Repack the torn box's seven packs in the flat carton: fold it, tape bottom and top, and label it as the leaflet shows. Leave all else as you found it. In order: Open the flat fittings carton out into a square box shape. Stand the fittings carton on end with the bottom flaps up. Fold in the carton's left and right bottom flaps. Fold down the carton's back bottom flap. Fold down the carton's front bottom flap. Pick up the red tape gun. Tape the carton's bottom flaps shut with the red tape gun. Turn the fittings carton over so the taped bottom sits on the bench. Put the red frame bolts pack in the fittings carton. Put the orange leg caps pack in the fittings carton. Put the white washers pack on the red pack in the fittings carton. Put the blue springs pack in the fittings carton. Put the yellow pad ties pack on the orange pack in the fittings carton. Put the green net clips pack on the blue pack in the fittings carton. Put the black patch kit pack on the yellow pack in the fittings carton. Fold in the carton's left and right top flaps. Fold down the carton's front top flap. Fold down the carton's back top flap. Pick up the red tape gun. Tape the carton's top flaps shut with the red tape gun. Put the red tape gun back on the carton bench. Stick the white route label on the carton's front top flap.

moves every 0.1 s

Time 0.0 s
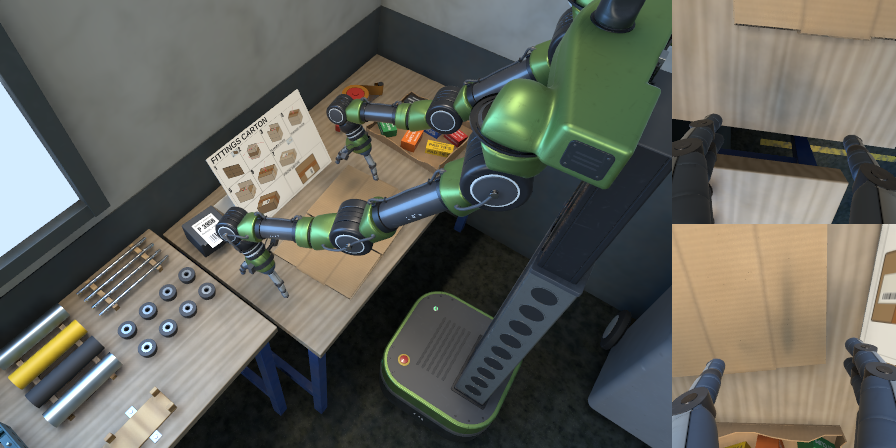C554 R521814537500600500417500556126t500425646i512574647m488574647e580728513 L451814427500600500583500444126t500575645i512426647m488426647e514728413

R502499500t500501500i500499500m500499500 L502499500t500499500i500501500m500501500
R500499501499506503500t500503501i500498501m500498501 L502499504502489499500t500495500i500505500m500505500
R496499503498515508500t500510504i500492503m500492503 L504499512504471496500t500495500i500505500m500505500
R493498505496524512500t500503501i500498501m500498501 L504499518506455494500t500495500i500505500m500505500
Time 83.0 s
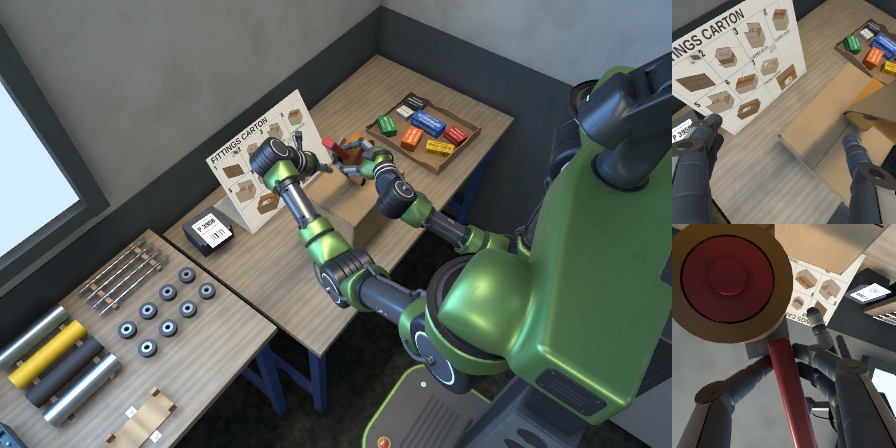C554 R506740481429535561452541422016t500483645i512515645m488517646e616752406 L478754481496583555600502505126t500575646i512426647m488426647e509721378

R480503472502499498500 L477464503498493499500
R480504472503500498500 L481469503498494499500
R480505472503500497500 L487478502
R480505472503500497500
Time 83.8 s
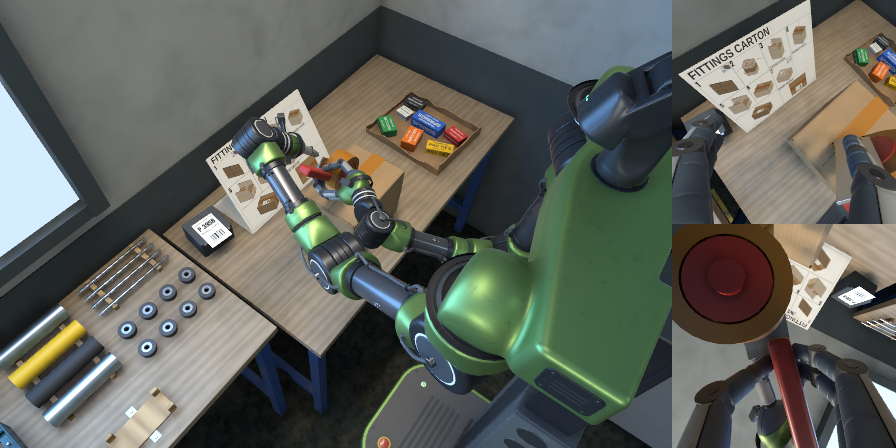C554 R493743464432534565456551427016t500483645i512515646m488517646e608752407 L470743483493585553599500513126t500575646i512426647m488426647e505714381

R480505473503499497500
R480505473504500497500
R480506473504500497500i500482493m500473487
R480507473505500497500 L504498501500499500500
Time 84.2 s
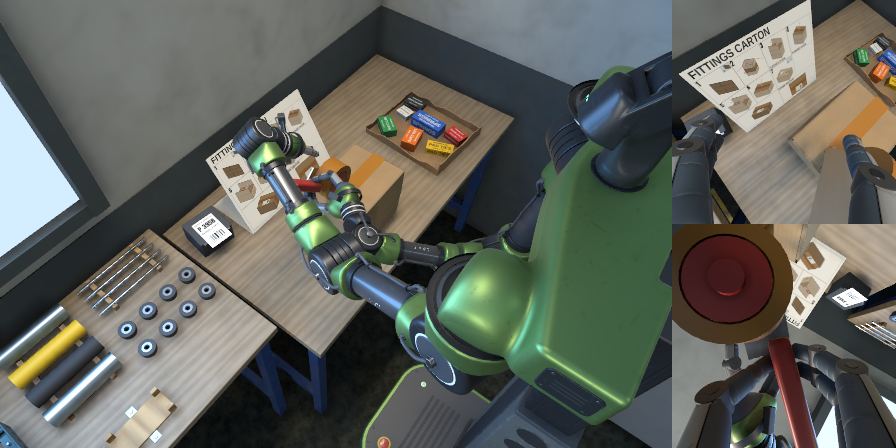C554 R488744457433533566458556429016t500483645i512515646m488517646e602751406 L470743483493585553599500513126t500575646i512426647m488426647e505714381

R481508473505499496500 L518493512499495500500
R481508473505499496500 L536487525499491500500
R482508474505500496500 L552484535498488500500
R483507476505500496500 L562485539499487499500
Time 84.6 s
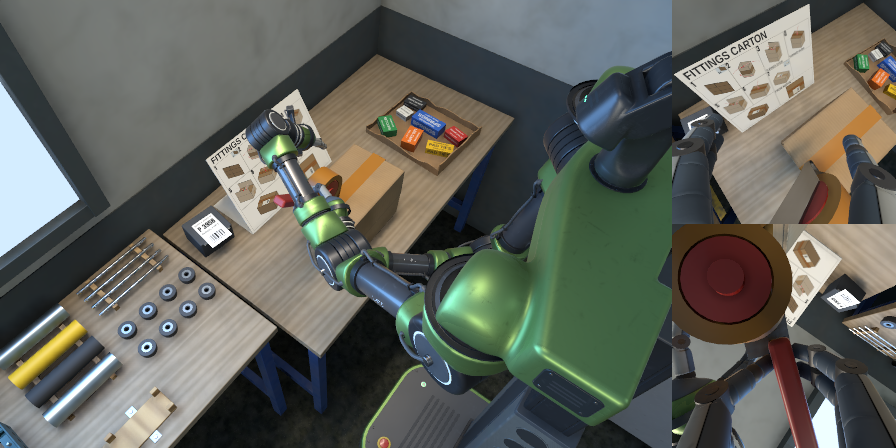C554 R481747449434532568461563433016t500483645i512515646m488517647e596750405 L475741487490585552598500518126t500575646i512426647m488426647e509714384

R486507480504500497500 L565487540499487499500
R488506483504500497500 L566490539499486499500
R489508483507500494500 L566495536497485499500
R488510482511500491500 L566503530495484498500
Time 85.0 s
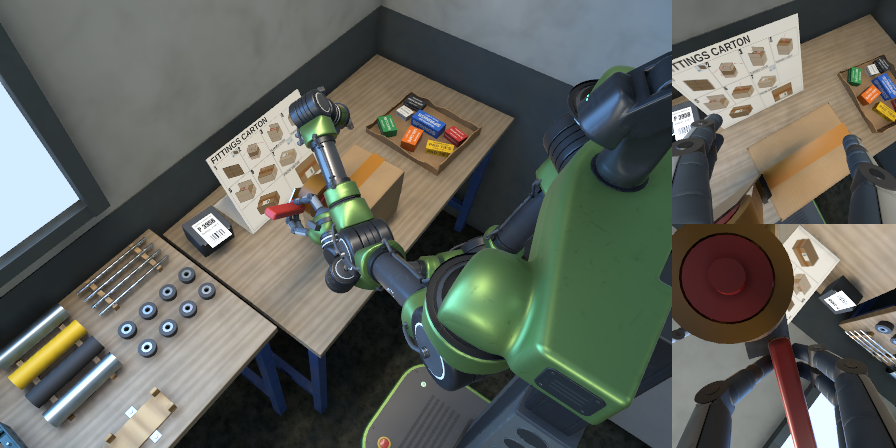C554 R476750442436530571464570438016t500483645i512515646m488516646e591749403 L498737501483587547594500535126t500575646i512426647m488426647e520712391

R487513481515500488500 L558519515492484496500
R485512480518499487500i500477490m500479490 L549535499488483493500
R485517478519499486500 L539548484485483491500
R483522476519499486500 L533555475484483490500
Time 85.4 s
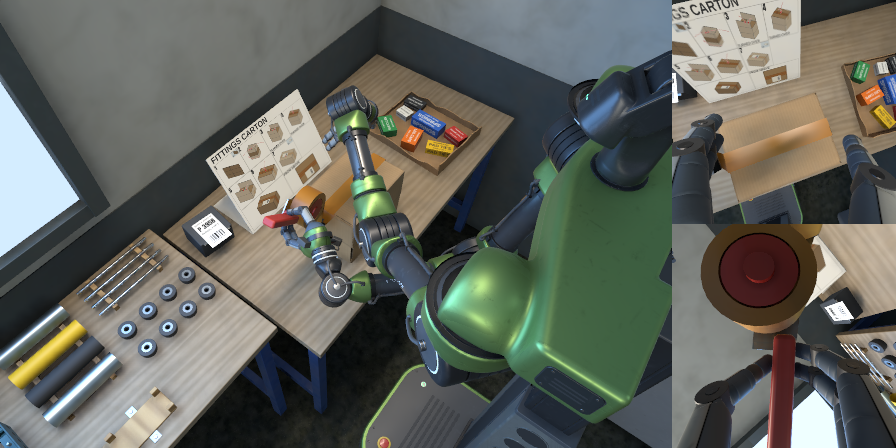C554 R472754437440526575474583450016t500483645i512517647m488514645e586747401 L514746504481592533586499551126t500575646i512426647m488426647e530712394

R483527475519500486500 L528558472484483490500
R483529476518500486500 L527560472484484490500
R487528481516500487500 L522556479487487492500
R491526486513500489500 L518552486490491494500
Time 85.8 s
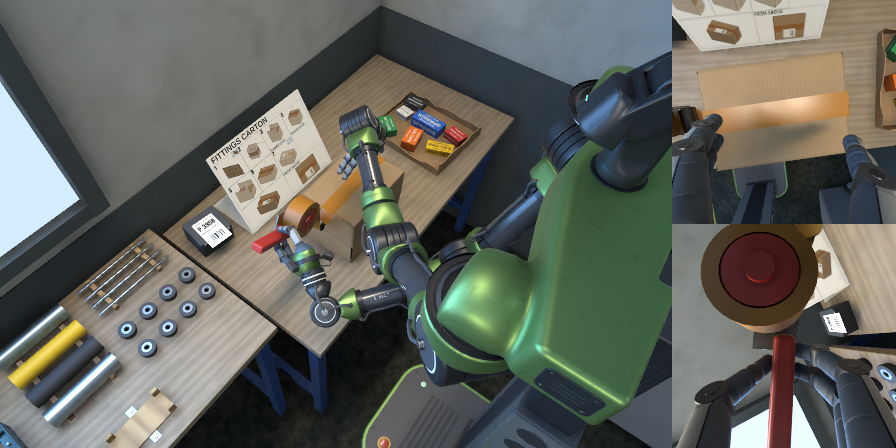C554 R467763430443520580487594468016t500483645i512517646m488514645e577744397 L523764496487598514576501565126t500575646i512426647m488426647e534716392

R495524491511499491500 L512546494
R497523493510499493500 L508542499
R498516495507499495500 L505540502
L504537503
